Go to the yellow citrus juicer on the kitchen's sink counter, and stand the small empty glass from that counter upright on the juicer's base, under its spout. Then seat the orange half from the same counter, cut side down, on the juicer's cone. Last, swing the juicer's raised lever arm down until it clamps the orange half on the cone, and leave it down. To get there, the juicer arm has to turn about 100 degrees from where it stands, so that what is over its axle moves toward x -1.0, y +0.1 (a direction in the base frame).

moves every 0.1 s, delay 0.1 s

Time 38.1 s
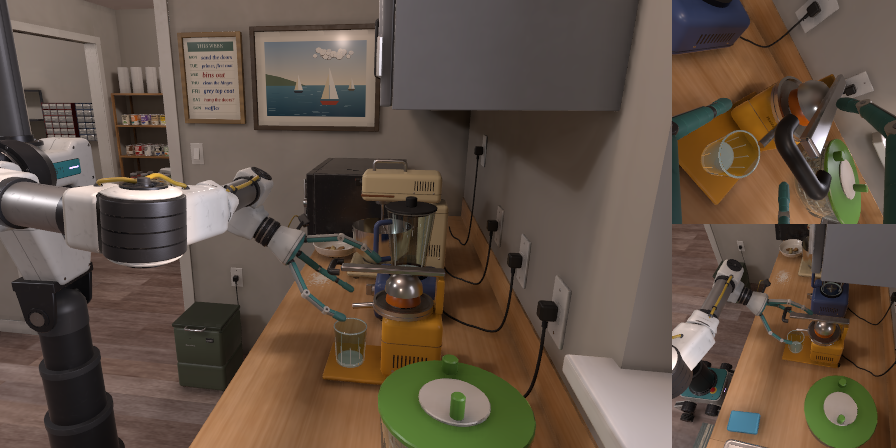C516 R509594465584553487513458410144t500422700i568539700m433539700e438537388

R439473510503500521500
R446462509503500522500
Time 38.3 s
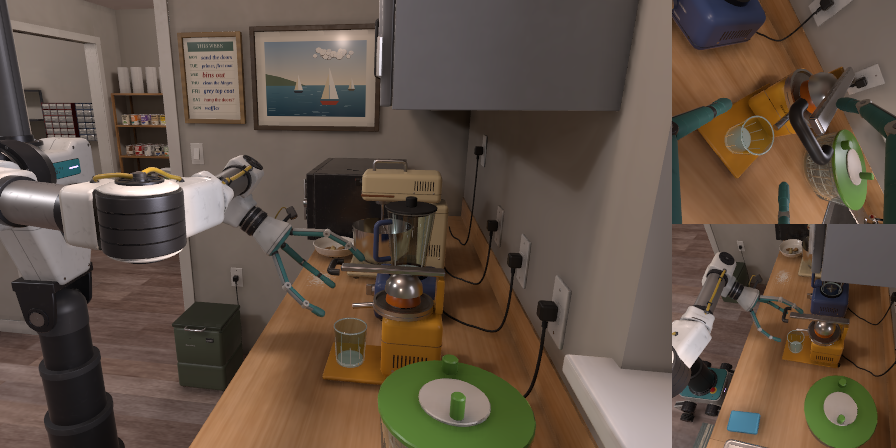C516 R499592467578562488517461409144t500422700i568539700m433539700e438535387

R455457508503501522500
R466460506502500519500
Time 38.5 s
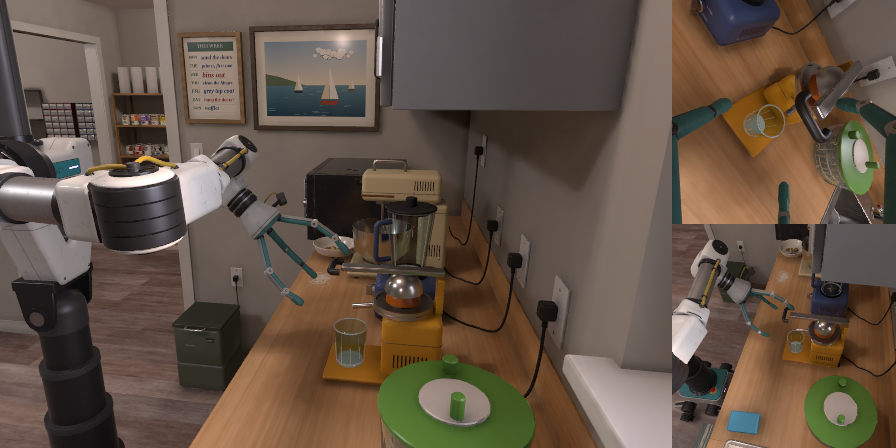C516 R490587468570571489521465409144t500422700i568539700m433539700e438532387

R476468506502500514500
R486480504501500509500
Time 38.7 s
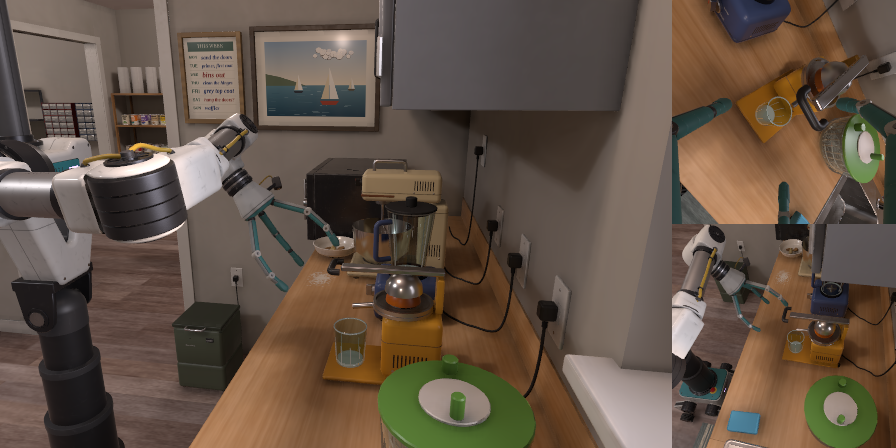C516 R484581469562578490525469408144t500422700i568539700m433539700e438528387

hold
hold
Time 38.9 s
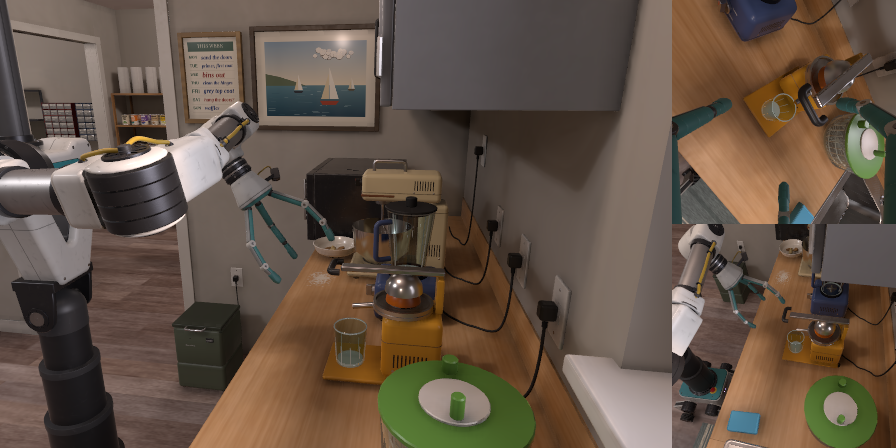C516 R481578469558581491526471408144t500422700i568539700m433539700e438526388

hold
hold
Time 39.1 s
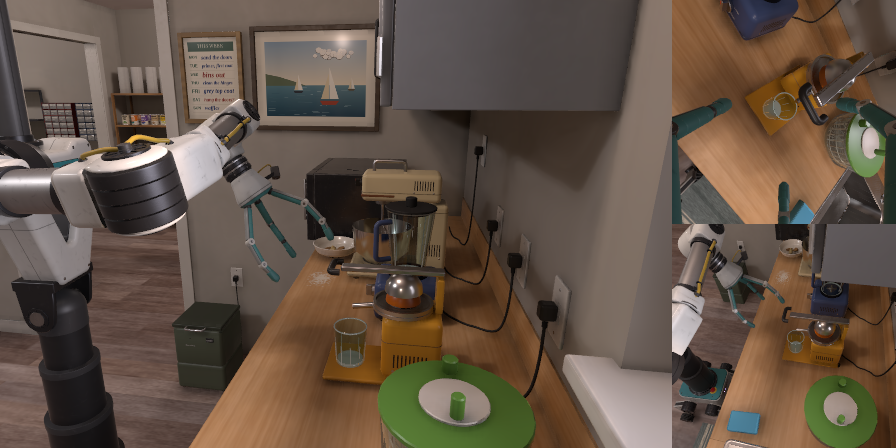C516 R481578469557581491526471408144t500422700i568539700m433539700e438526388

hold
hold
